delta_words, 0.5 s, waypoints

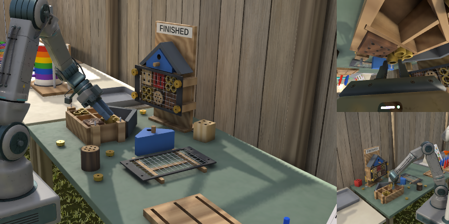R -210 501 1533, 69 70 -16, 23 -1 97, 28. Base. Camera 597, 1 30 95, 100 -3 0

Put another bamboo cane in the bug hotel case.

R down 11 tipaway 0 close 6
